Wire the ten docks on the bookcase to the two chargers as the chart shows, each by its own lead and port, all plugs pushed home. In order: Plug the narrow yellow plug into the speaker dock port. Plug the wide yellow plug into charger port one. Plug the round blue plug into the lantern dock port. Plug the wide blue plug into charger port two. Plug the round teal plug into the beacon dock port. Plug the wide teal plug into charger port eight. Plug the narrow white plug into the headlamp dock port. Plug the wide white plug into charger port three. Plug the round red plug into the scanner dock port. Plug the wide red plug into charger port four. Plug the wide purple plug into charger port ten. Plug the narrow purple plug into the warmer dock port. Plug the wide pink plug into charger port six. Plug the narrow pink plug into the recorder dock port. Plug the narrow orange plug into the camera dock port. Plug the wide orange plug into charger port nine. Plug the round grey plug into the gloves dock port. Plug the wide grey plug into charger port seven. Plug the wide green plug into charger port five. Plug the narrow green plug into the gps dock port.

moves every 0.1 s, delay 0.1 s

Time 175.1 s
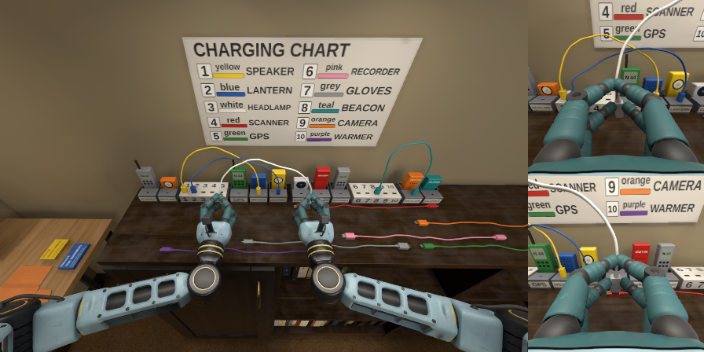C543 R533615347499500600600500501000t519497631i519506632m481513631r481486630e605600262 L469616346499499600600501501000t519502631i519493632m481494630r481516630e404599264 E500543

B500553500
B499550500
B499546500
B500541500
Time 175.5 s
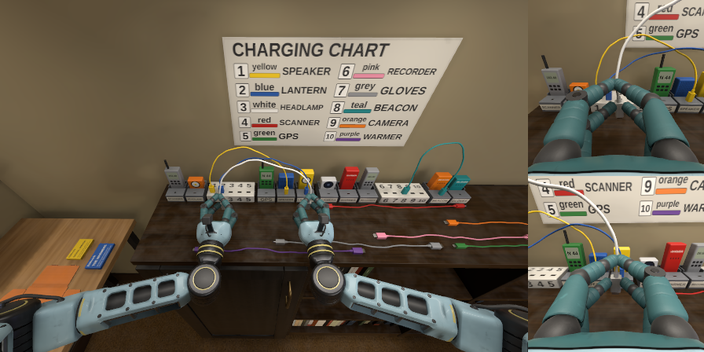C543 R533616347499500600600500501000t519497631i519506632m481513631r481486630e605600262 L469616346499499600600501501000t519502631i519493632m481494630r481516630e403599264 E500543

B500537500
B499533500
B499528500
B500523500
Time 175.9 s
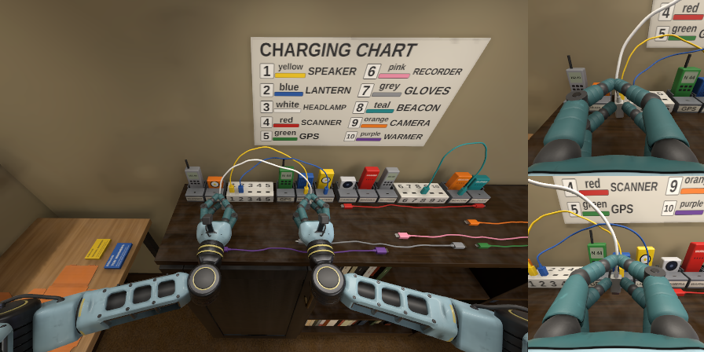C543 R533616347499500600600500501000t519497631i519506632m481513631r481486630e604600262 L469616346499499600600501501000t519502631i519493632m481494630r481516630e402599264 E500543

B500518500
B500513500
B500508500
hold
